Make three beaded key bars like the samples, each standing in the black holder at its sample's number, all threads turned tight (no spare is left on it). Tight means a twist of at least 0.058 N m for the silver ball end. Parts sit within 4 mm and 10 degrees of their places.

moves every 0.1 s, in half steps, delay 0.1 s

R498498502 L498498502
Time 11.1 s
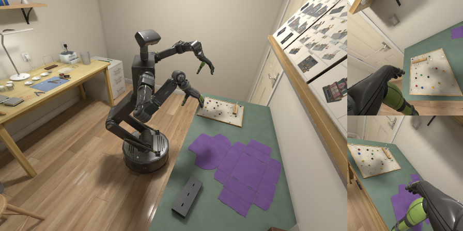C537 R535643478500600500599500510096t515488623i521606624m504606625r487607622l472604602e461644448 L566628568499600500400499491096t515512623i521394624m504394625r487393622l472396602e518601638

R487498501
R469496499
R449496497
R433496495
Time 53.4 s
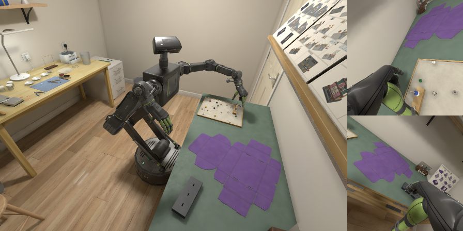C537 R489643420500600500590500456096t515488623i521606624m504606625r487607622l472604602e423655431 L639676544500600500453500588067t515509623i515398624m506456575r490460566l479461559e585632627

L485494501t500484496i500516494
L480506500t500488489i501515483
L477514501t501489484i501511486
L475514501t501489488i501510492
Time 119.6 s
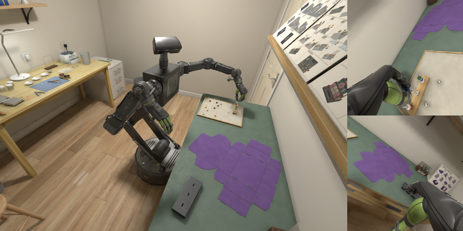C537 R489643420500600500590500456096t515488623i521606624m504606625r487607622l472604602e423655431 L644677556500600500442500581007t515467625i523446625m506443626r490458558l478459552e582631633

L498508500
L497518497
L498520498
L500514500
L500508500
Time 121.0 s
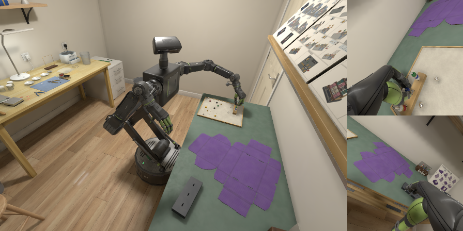C537 R489643421500600500590500456096t515488623i521606624m504606625r487607622l472604602e423655431 L644690555499600500442500581007t514467625i524446625m506443626r490458558l478459552e582636633

L500524502
hold
L498504502
hold
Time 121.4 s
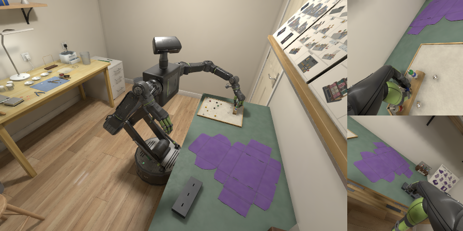C537 R488643421501600500590500456096t515488623i521606624m504606625r487607622l472604602e423655431 L644693555500600500442500581007t514467625i524446625m506443626r490458558l478459552e582637633

hold
Lt499496499m500503499
Lt500499500i500500501m500501500
Lt500502500i500498500m500498500
Lt500504500i500495500m500496500
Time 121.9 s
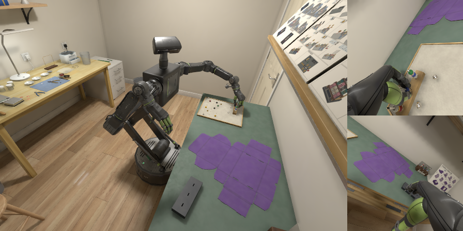C537 R488643421501600500590500456096t515488623i521606624m504606625r487607622l472604602e423655431 L644693555500600500442500581009t514468625i524446626m506443626r490458558l478459552e582637633

Lt500507499i501489499m500491499r500500502l500500502
Li500489500r500500503
Lt501501500i500493500m500496500r500501504l501503503
Lr500500504l501502503
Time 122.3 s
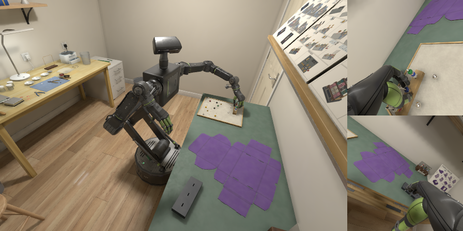C537 R489643420500600500590500456096t515488623i521606624m504606625r487607622l472604602e423655431 L644693555500600500442500581025t515474625i524434625m506434625r490458561l478460555e582637633

L500486502r500500502l501501503
L500464502r500500502
L495442503r500500502l500500502e499474506
L487428505t500499499
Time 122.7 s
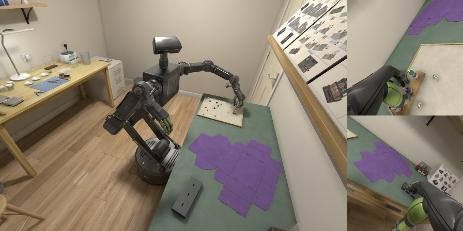C537 R489643420500600500590500456096t515488623i521606624m504606625r487607622l472604602e423655431 L644689555500600500442500581024t515473625i524434625m506434625r490459563l479461557e581634633

L465438511498498500500r500500502l500500502
L436468521498494500500r500501501
L413492530500490500500
L404504534500488500500r500501501
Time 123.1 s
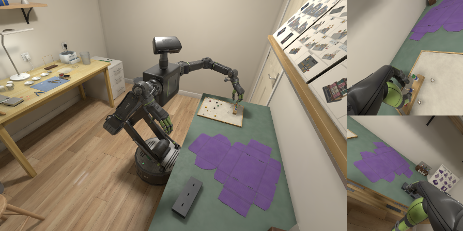C537 R489643420500600500590500456096t515488623i521606624m504606625r487607622l472604602e423655431 L632679559500600500439501579023t515472624i524434625m506434625r490459565l478461560e575631643

L400512533500488500500
L405516532500490502500
L421524525500492502500
L448536515
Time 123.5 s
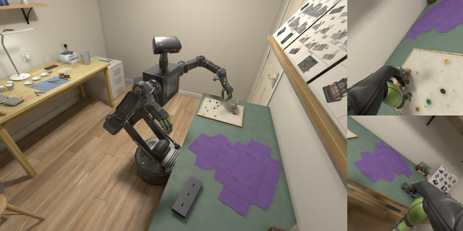C537 R488643421501600500590500456096t515488623i521606624m504606625r487607622l472604602e423655431 L614681565501600499433501574023t515472624i524434625m506434625r490460566l478461560e563633654

L472538508502498502500
L489532504
L500520502
L500510500
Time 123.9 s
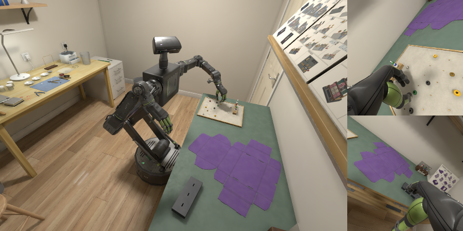C537 R488643421501600500590500456096t515488623i521606624m504606625r487607622l472604602e423655431 L608689567500600500432500573023t515472624i524434625m506434625r490460566l478461560e562634655

hold
L500500500
hold
hold
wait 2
